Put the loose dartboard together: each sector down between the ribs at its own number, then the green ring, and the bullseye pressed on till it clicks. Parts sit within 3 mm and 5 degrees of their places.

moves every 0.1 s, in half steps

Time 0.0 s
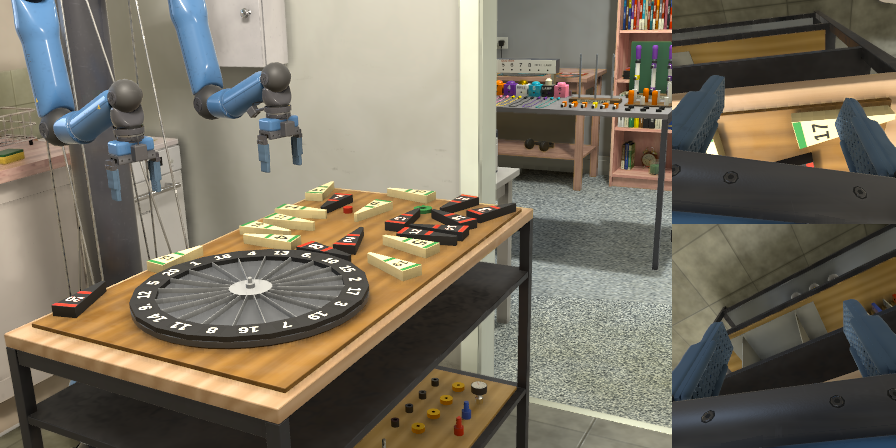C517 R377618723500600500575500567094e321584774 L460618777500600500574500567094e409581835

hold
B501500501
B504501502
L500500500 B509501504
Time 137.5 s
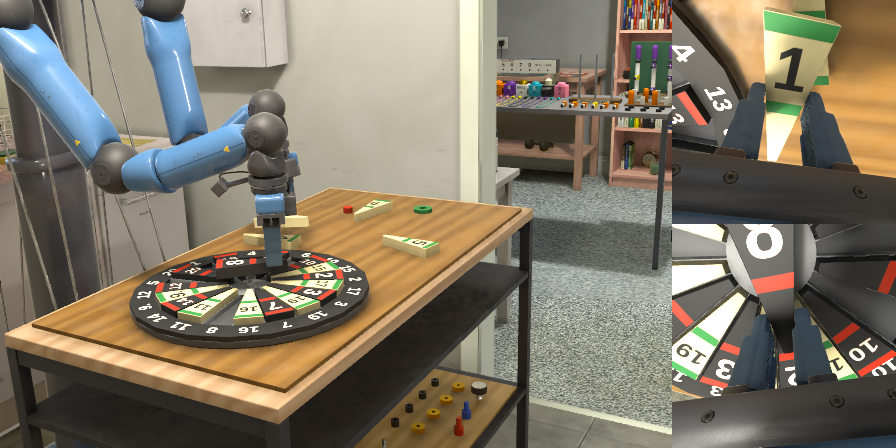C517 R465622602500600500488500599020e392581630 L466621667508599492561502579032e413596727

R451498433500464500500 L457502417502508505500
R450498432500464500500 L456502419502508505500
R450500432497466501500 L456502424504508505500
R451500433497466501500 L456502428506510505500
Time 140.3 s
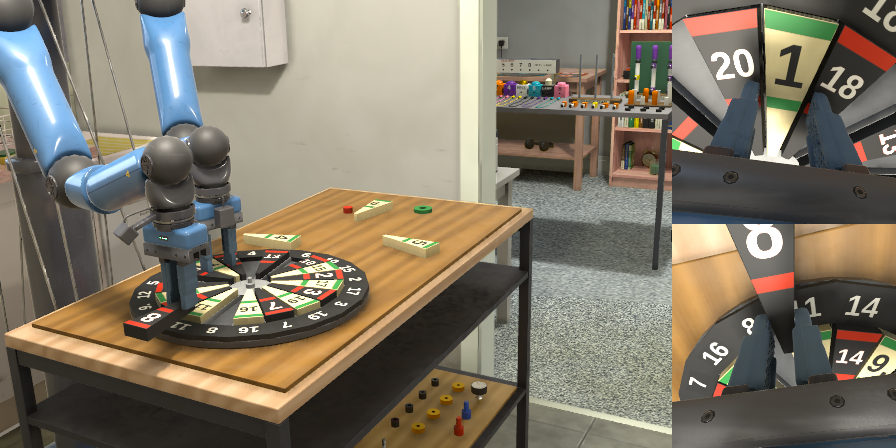C517 R433622557500600500416500554020e379582613 L438629622500600500576500565039e414585697

R506500510500496500500 L499484502
R512498520500492500500 L504474502500498500503
R518498531500488500500 L521482508
R523500539500486500500 L542494519500498500500
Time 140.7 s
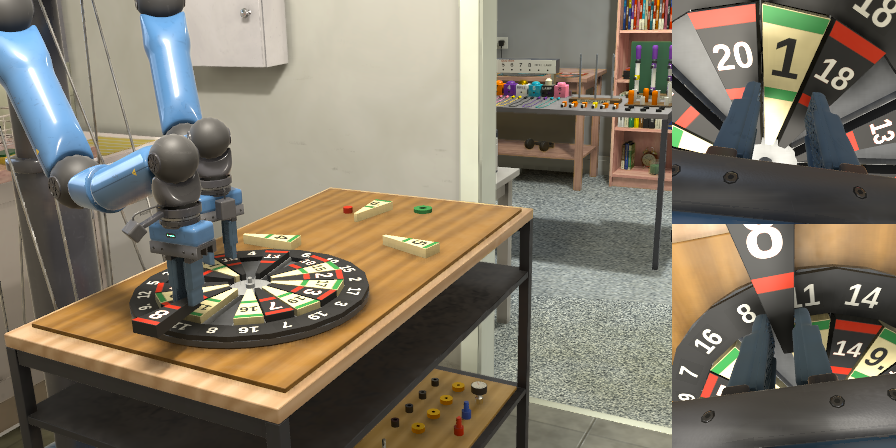C517 R435622561500600500413500549020e379583615 L440626623500600500575500566039e415584697

R528500546500486500500 L566498529500498500500
R529500549500488500500 L581500535500496500500
R531500549501488498500 L590500539
R531500549501486498500 L595498542499496497500
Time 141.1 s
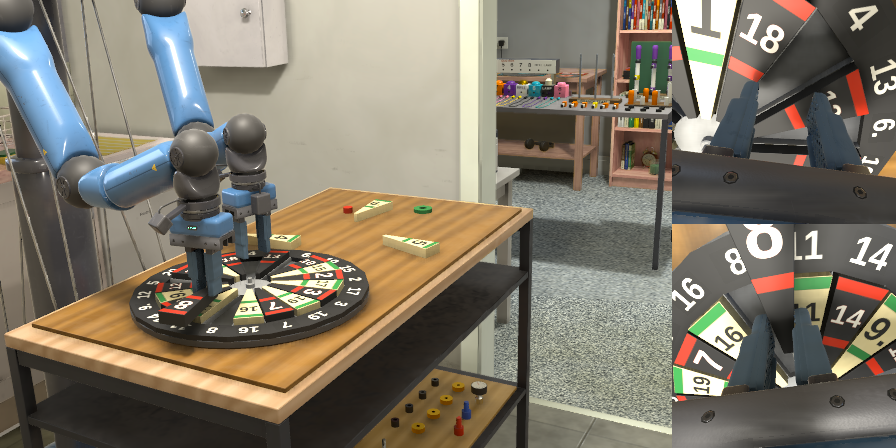C517 R442622572500600500408500540020e381584620 L457626630499600500574500567042e421584699

R529500549500486500500 L596498540
R528500546500488500500 L596500540500498500500
R527498543500488500500 L597500543500496500500
R525500540500488500500 L595500542
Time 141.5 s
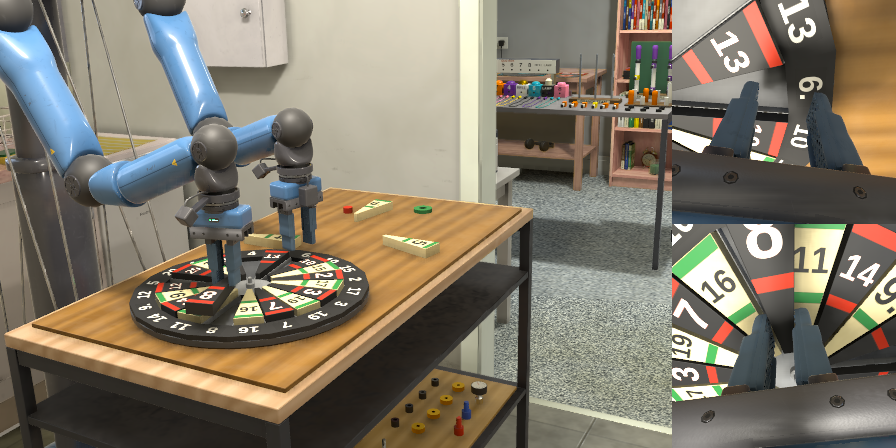C517 R448622582500600500405500530020e383585624 L479626639500600500572501569042e430582702

R519510530500488500500 L596498540501496498500
R512516520500490500500 L595498542
R505512512501494498500 L595498542500496500500
L595500542500496500500
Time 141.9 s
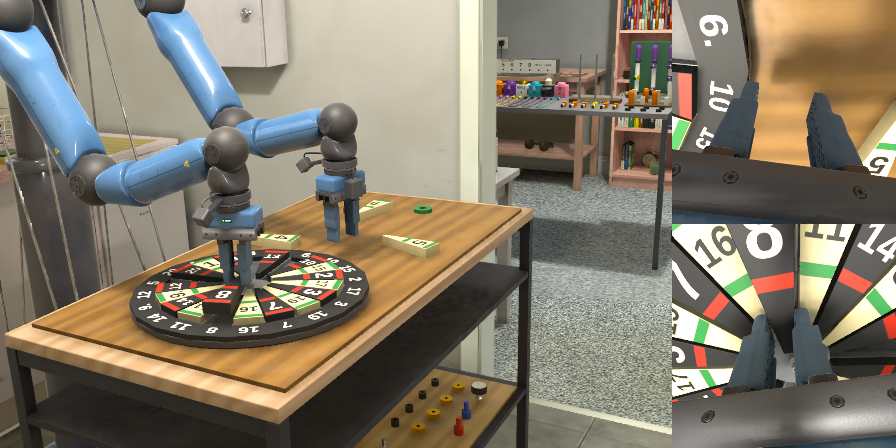C517 R451624587500600500403500523020e384585626 L500626649499600500570500571042e442577702

R498500499500500500500 L596498540
L595498539501496498500
L588504538
L578510533
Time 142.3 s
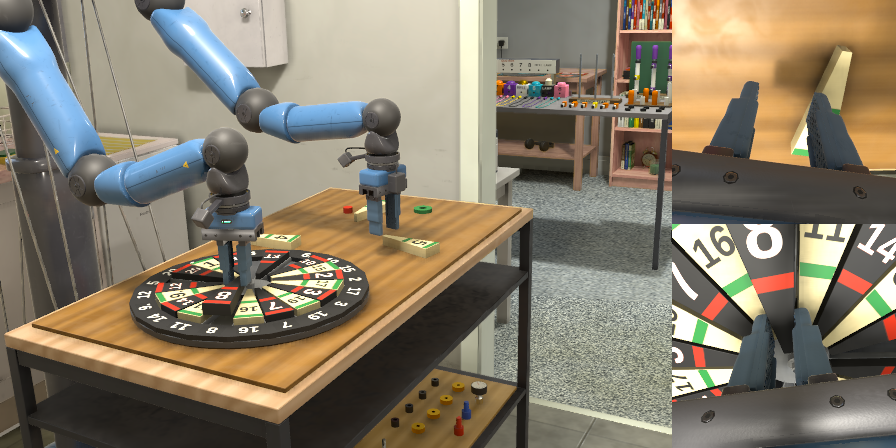C517 R451625587500600500403500523020e384585626 L521626657499600500569500573042e456566703

L560514524498496499500
L541518516
L520512510
L505502503501500498500
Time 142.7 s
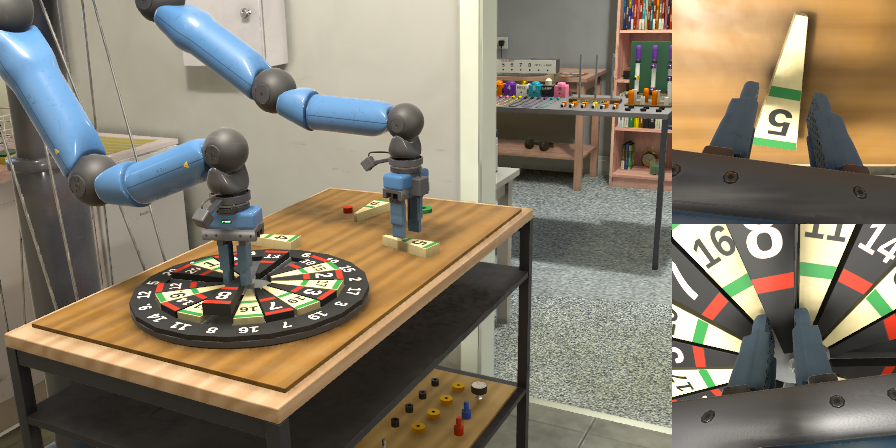C517 R451625587500600500403500523020e384585626 L531630661499600500567501574042e464557703

hold
hold
hold
hold
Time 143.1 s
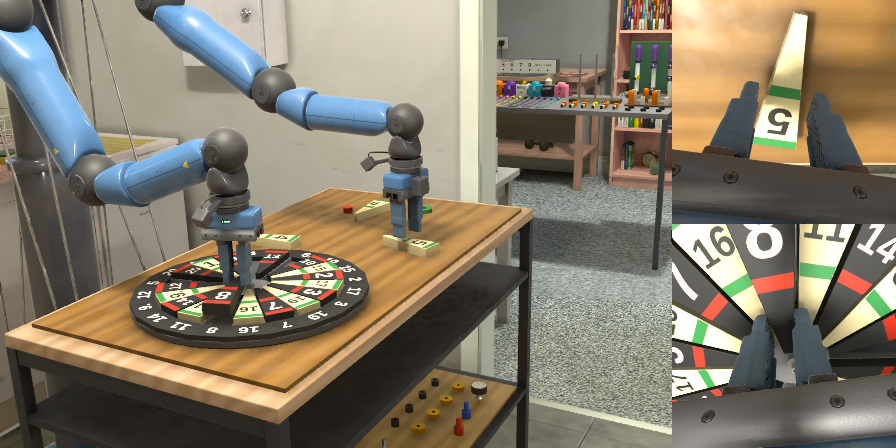C517 R451625587500600500403500523020e384585626 L531630661500600500567500574042e463558703

R500510500 L499514502
R498522499 L499526502
R496520498 L500522500
R498512499 L500514500
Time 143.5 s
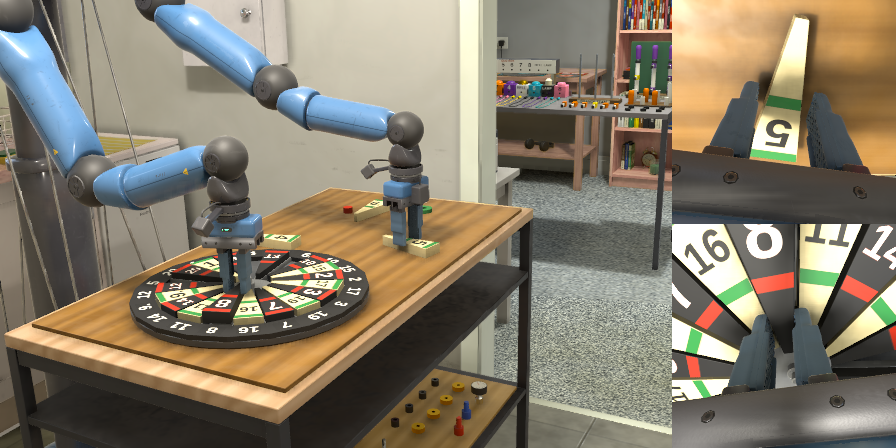C517 R451628587500600500403500523020e383585626 L531634662500600500567500574042e464556702

R500508500 L500506500
hold
hold
R500500500500500500510 L500500500500500500485
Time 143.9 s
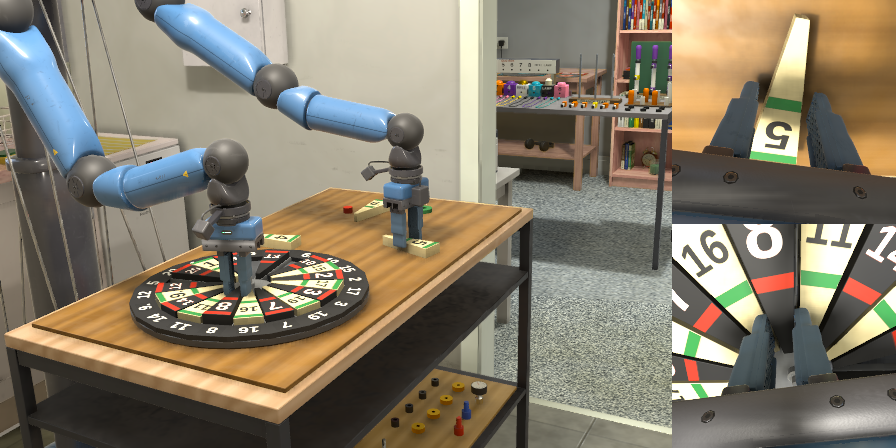C517 R451629587500600500403500523020e383586626 L531635662500600500567500574042e465555702

R500500500500500500507
hold
hold
hold
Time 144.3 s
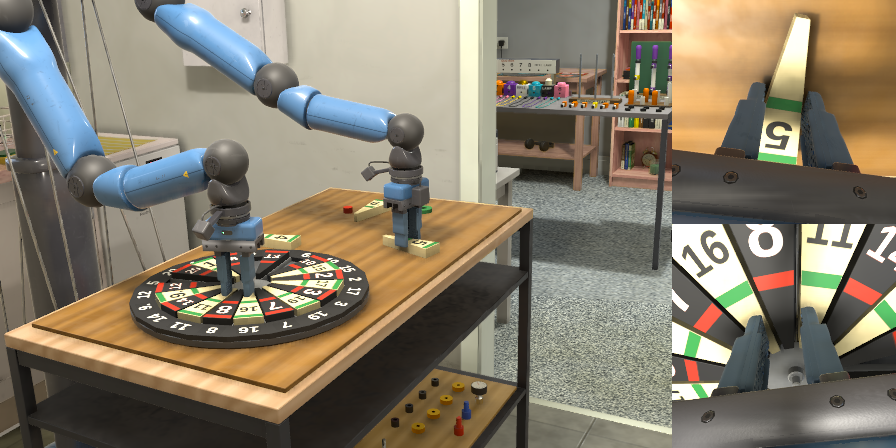C517 R451629586500600500403500523029e383585626 L531635661500600500567500574032e465555702

hold
R499498502 L499494502500500500493
R497486501 L500470500500500500504
R498474499500502500500 L498446499500502500500
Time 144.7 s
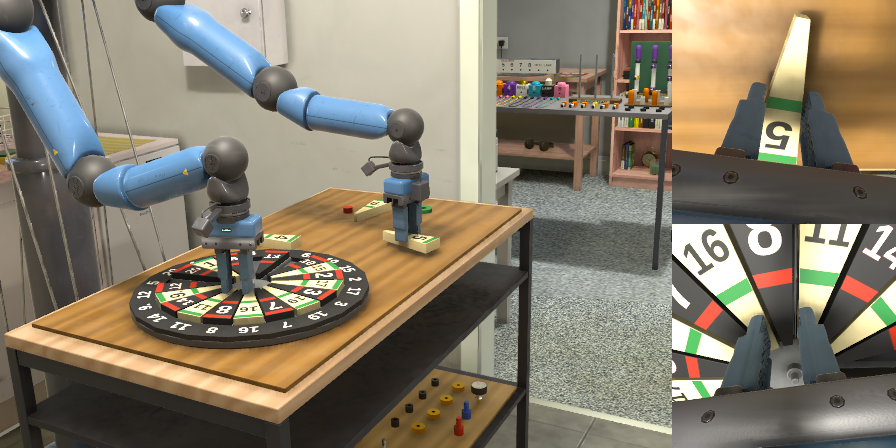C517 R451627587500600500403500523027e383586626 L531630661500600500567500574032e464557702

R496478495500508500500 L488442494500514500500
R490492493500516500500 L474454489500526500500
R484500487500522500500 L464472482500532500500
R480500486500524500500 L455490477500536500500
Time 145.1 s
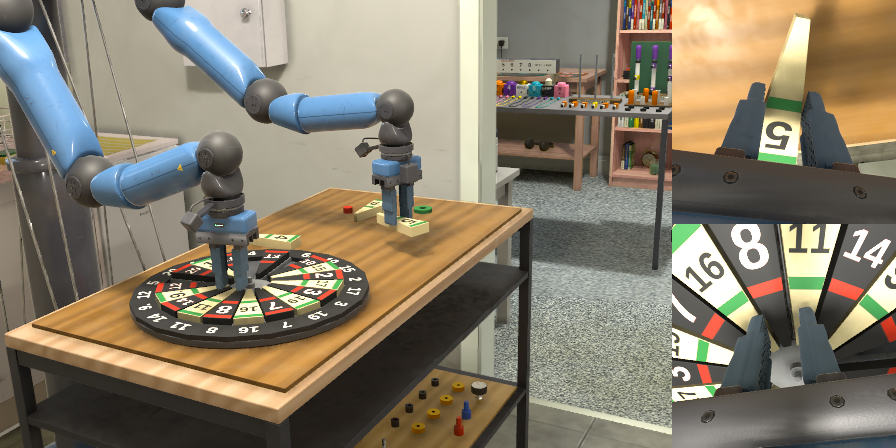C517 R448626584500600500407500536027e382586626 L525622658501600500581500559032e459563703

R479500485500524500500 L450500475502536501500
R480500483500524500500 L448502474502536501500
R478498482500524500500 L448500474500536500500
R477498484500524500500 L448500474499536502500
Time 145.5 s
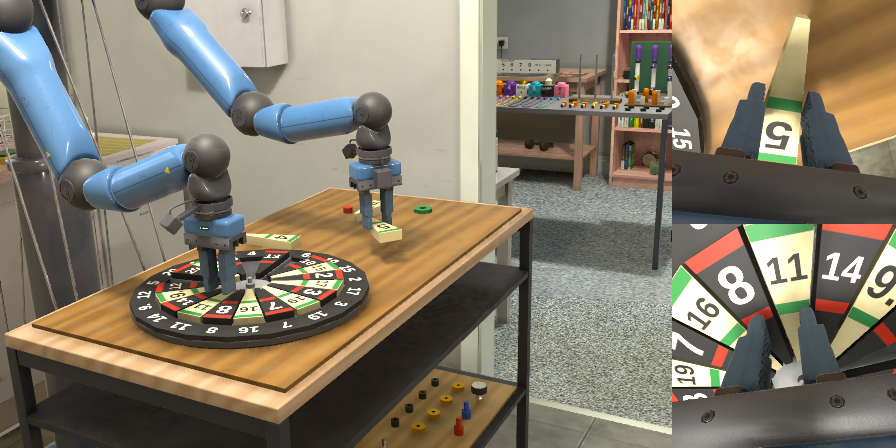C517 R444625581501600500415500553027e380587625 L514622653500600500594500534032e451569702

R477500484500526500500 L448500474499536502500
R479500485500524500500 L447498471500536500500
R478498482500524500500 L447500471500538500500
R478498482500524500500 L448500474500536500500
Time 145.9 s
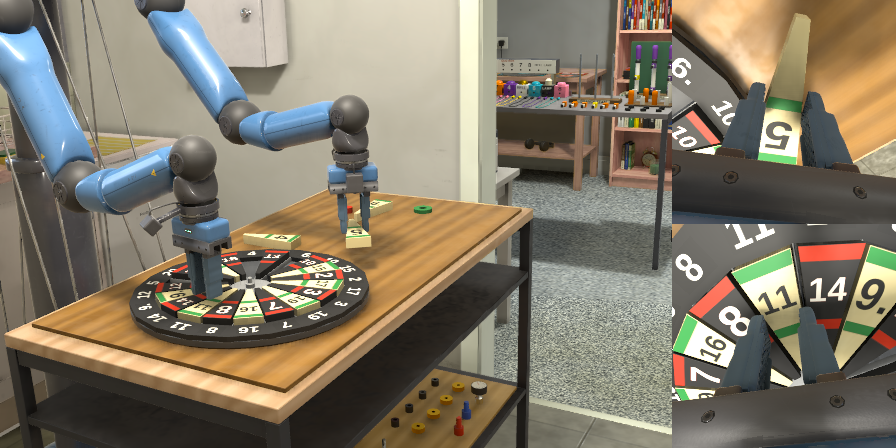C517 R439625577501600500427500568027e377587624 L502622646500600500600500506032e445574700

R480500483499524502500 L448500474500536500500
R478500482499524502500 L447500473500536500500
R477500484500524500500 L448498474500536500500
R479498485500524500500 L448498474500536500500
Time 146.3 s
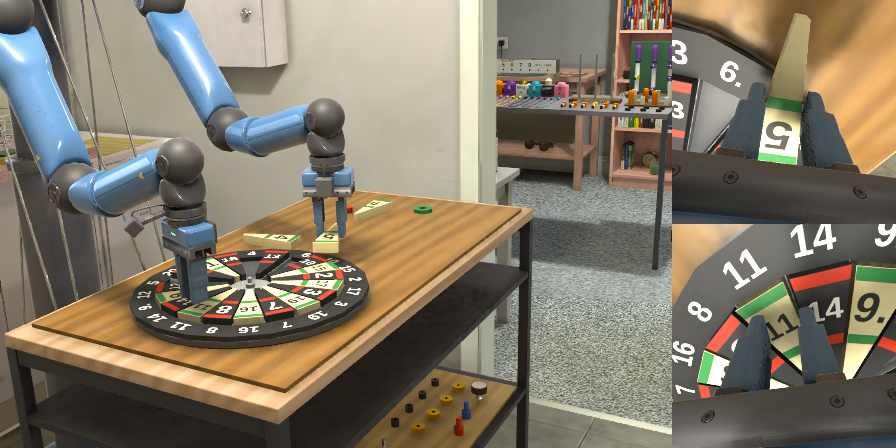C517 R434626573500600500441500581027e375588623 L490622640501600500597499478032e438577699

R480498483500524500500 L448500474499536502500
R478500482500524500500 L448500474499536502500
R477500484500524500500 L448500474500536500500
R479498485500524500500 L447500473500536500500
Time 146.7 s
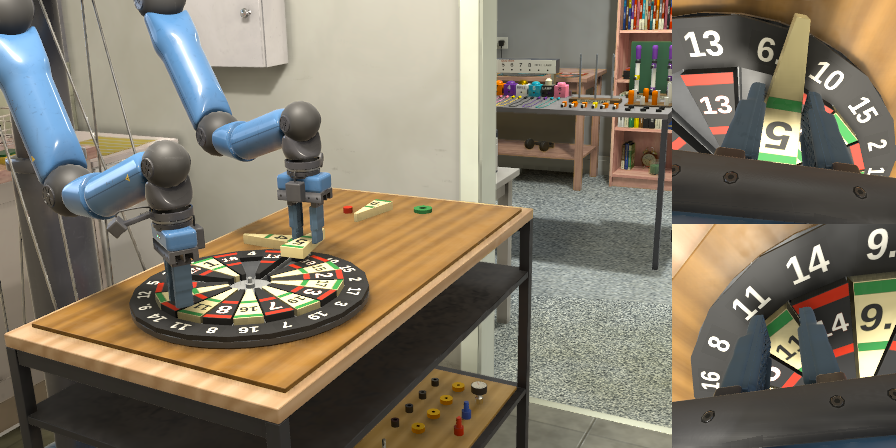C517 R429625569500600500457500590027e373588622 L479622634500600500587500451032e433579698

R478498482500524500500 L447498471500536500500
R478498482500524500500 L449498472500536500500
R480500483500524500500 L448500474500536500500
R478500482500524500500 L448500474499536502500
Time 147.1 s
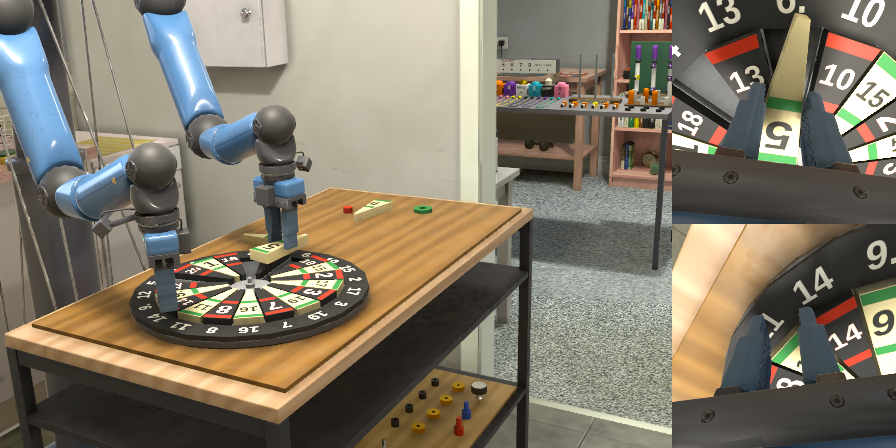C517 R424625565500600500475500597027e371589621 L467622628500600500570500429032e427580696

R477500484500524500500 L448500474499536502500
R477498484500524500500 L448498474500536500500
R479498485500524500500 L448498474500536500500
R480500483500524500500 L448500474500536500500
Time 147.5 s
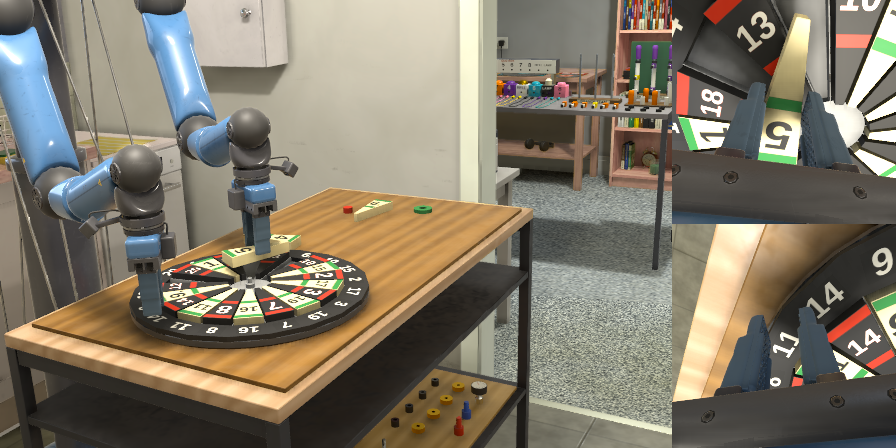C517 R419625561501600500493500600027e369589620 L456622622500600500548500412032e423580693

R478500482500524500500 L448500474500536500500
R478498482500524500500 L447498471500536500500
R477498484499524502500 L447498471500536500500
R479500485499524502500 L448500474499536502500
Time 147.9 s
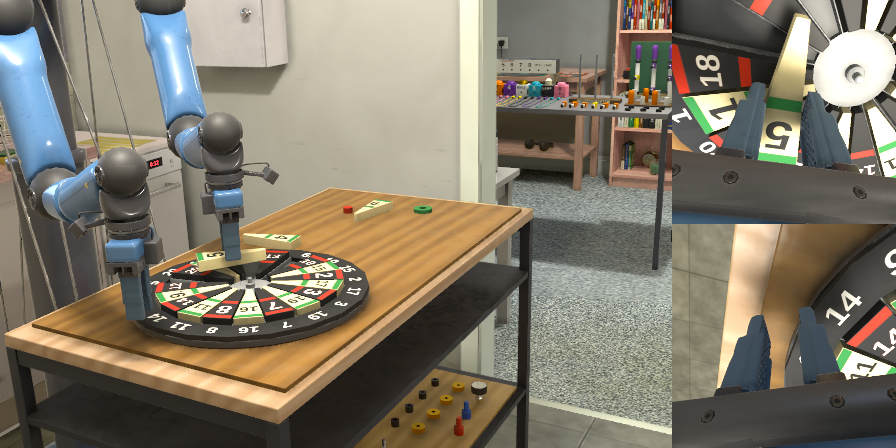C517 R414625557500600500512500599027e368589618 L444622616500600500521500402032e418579690

R479500485500524500500 L450500475499536502500
R480500483500524500500 L450498475500536500500
R480498483500524500500 L452498475500536500500
R482498486500524500500 L457500478500536500500
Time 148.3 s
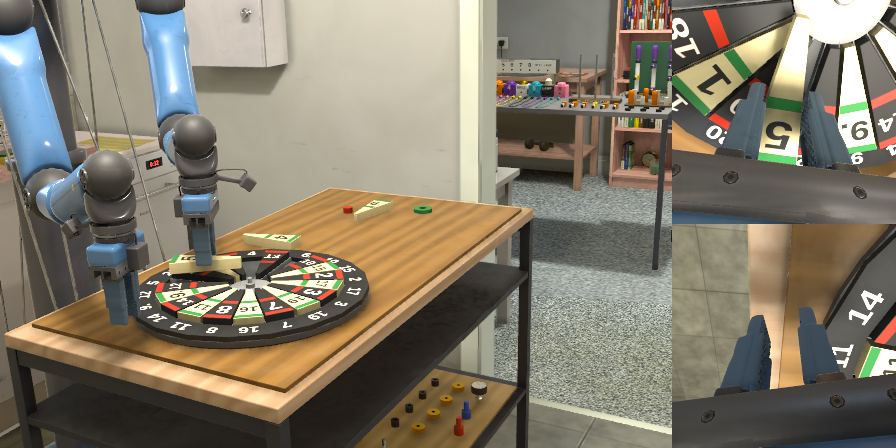C517 R410625554500600500531500595027e366589617 L433622610500600500493500400032e414578687

R487498491500522500500 L468508484500532500500
R490500493500518500500 L479516489500526500500
R496500495500510500500 L489512495497516501500
hold
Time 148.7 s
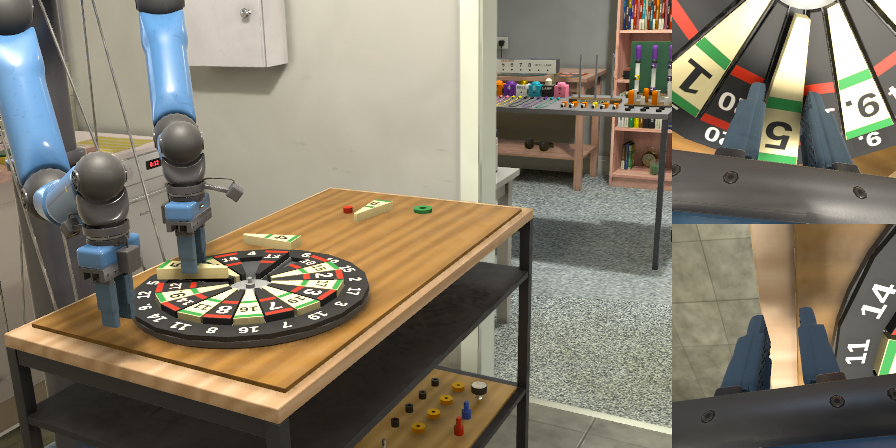C517 R408625552500600500541500591027e366589616 L429625608500600500477500403032e412577685

L500500500500500500500
hold
hold
L501510503
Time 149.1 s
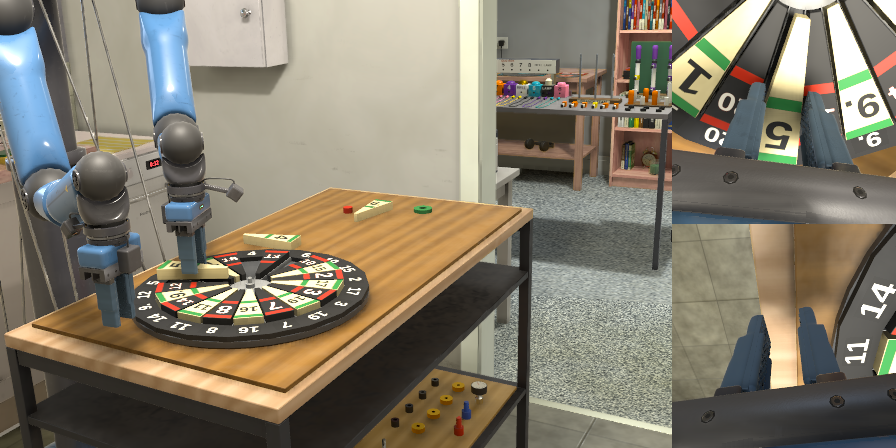C517 R408625552500600500541500591027e366589616 L429625608500600500477500403032e412577685

L501520503
L501520503
L501512503
L500506500
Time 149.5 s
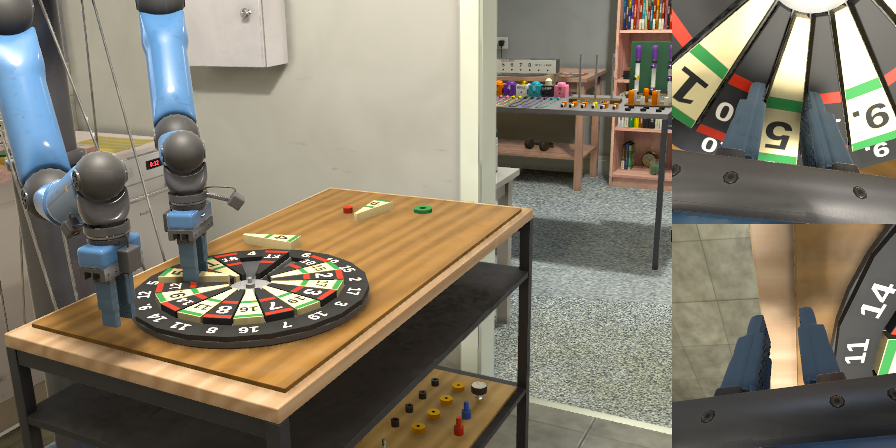C517 R408625552500600500541500591027e366589616 L429629608500600500477500403032e412578686

L500504500500500500510
L500502500500500500507
hold
hold
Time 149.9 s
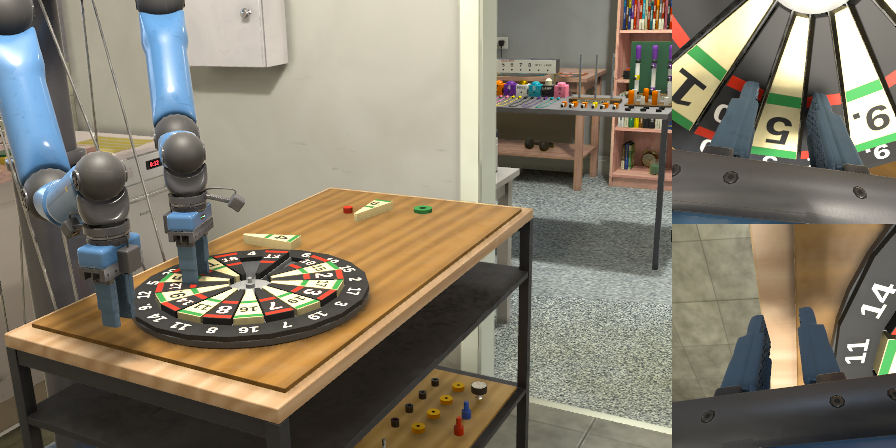C517 R408625552500600500541500591027e366589616 L429629608500600500477500403042e412578686

L499496502
L499484502
R500498504500500500516 L501476503
R506498519 L512482515500492500503
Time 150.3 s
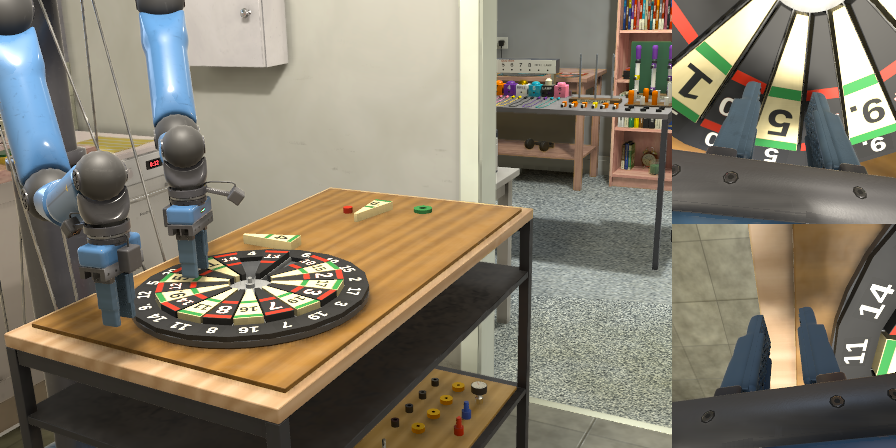C517 R408625553500600500541500591027e366589616 L430626609500600500478500402039e412578686

R514500534 L525494535500484500500
R526500547 L537498555500480500500
R537498555 L548500569500480500500
R550498557 L553500576500480500500
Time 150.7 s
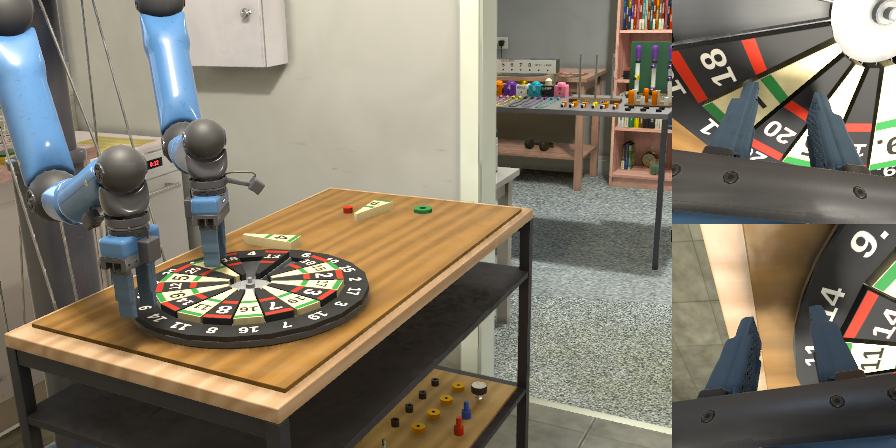C517 R415625564500600500541500591043e366591621 L439626622500600500493500400042e414583694

R558500559 L556500580500480500500
R561500560 L556500580502478501500
R561500565 L554500579502478501500
R561500569 L555500577501480498500
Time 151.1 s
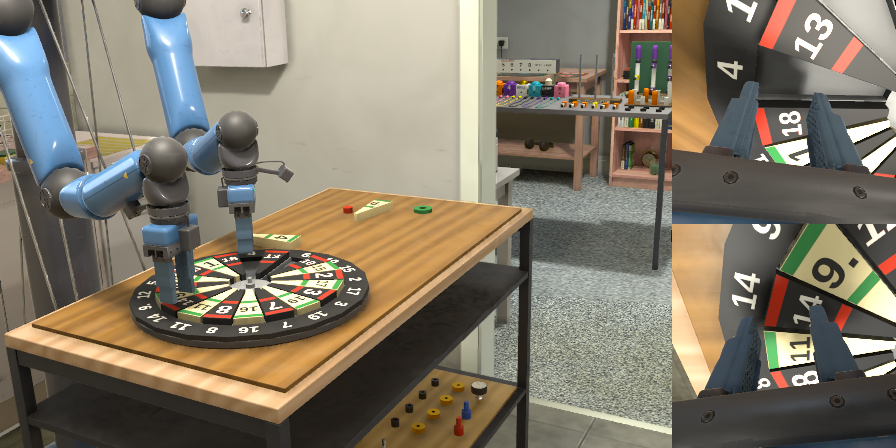C517 R429625578500600500541500591043e370591626 L451626639500600500509500400042e416589707

R558500575 L558500576501480498500
R555500582 L567500568500478500500
R553500585 L574500558502478501500
R551500589 L576500557503480499500
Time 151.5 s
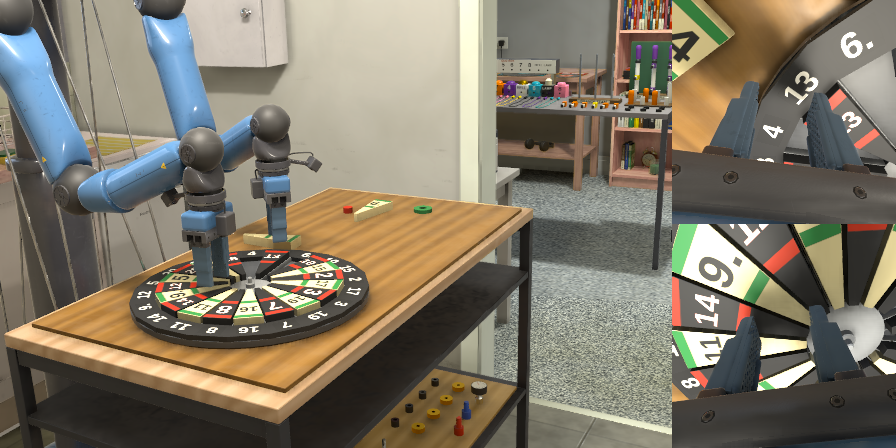C517 R441625596500600500541501591043e374591632 L466626654500600500525500403042e420591714

R548500592 L576500561501480498500
R541498595 L574500567500480500500
R535498599 L571498572500478500500
R531500601 L568498577501478498500
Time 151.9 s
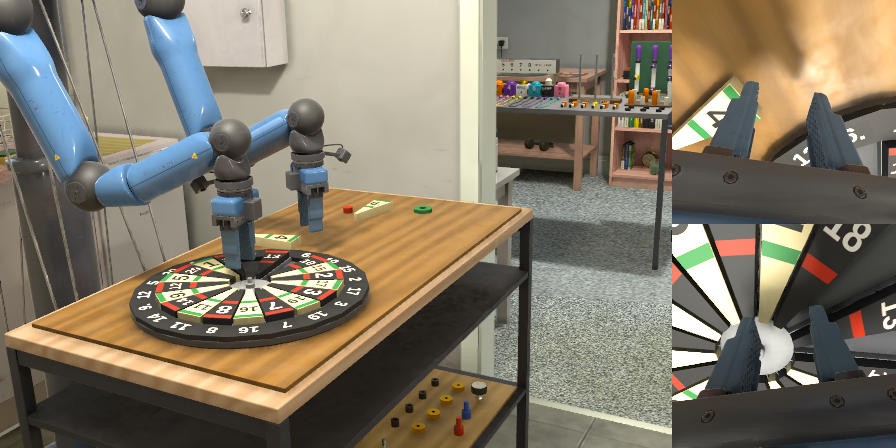C517 R450625617500600499541501591043e377591639 L483626669499600500541500409042e425591719

R525500600 L566498583501480498500
R520498598 L561500587501480498500
R515500598 L557500587500478500500
R511500598 L551500589500478500500
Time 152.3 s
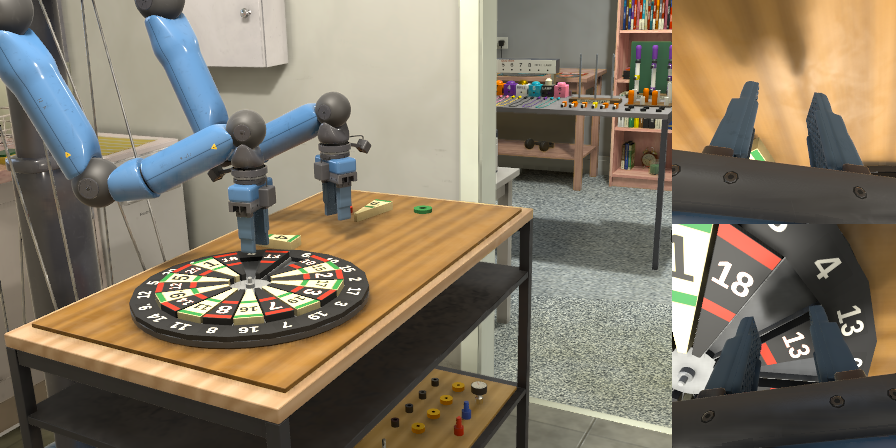C517 R455625640500600499541501591043e379591646 L496626689500600499555500417042e429591725

R506500595 L547498593501480498500
R500498592 L540498594503480499500
R495498589 L534500591502480501500
R493500584 L530500591500480500500
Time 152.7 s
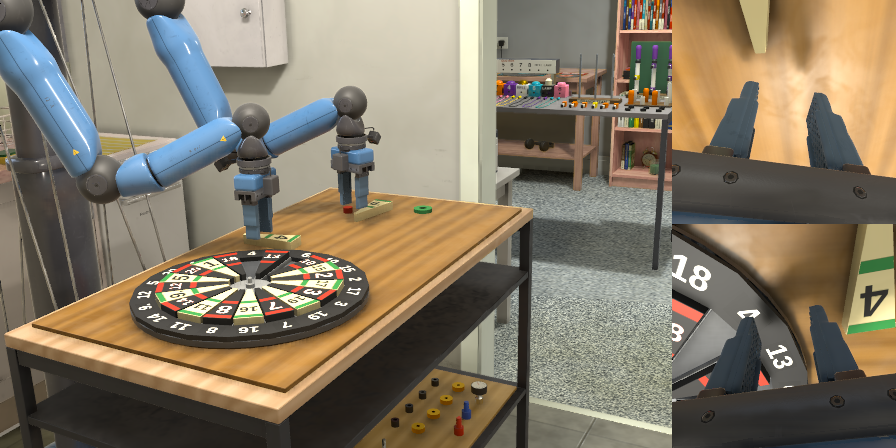C517 R454625660500600499541500591043e379591652 L505626709499600500568500426042e432591731

R493502580 L526500590501478498500
R505504574 L530504578501478498500
R517510567 L533510566500480500500
R521518551 L531516549502482501500
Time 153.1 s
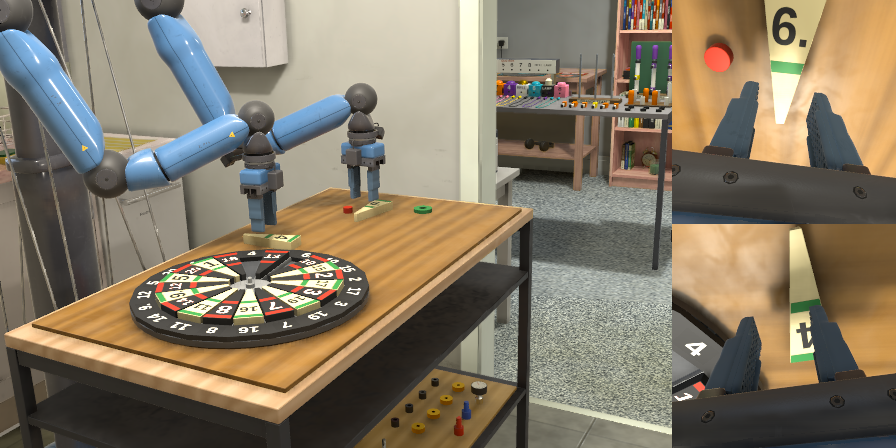C517 R456627676500600499541500591043e381590658 L512627726500600499579500438042e435590737

R516520535 L523520534503484499500
R507512517 L512512517501490498500
L503502504
hold
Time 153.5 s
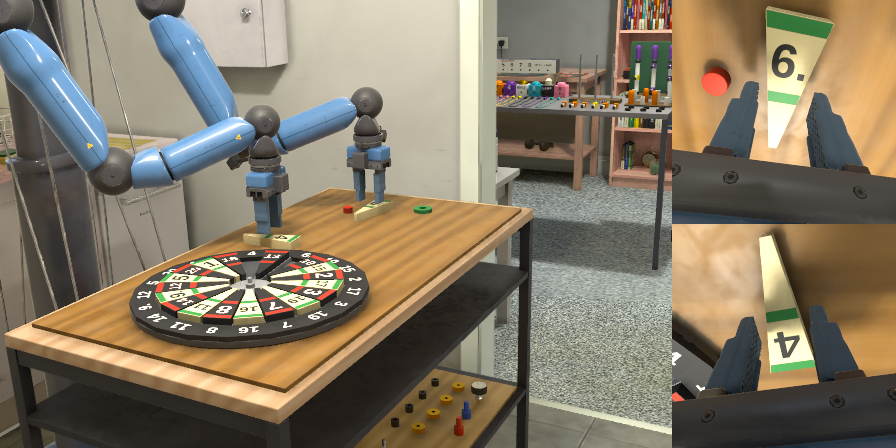C517 R458629679500600500541500591043e382589660 L514630729500600500582500443042e437590738

R498500499
hold
hold
hold
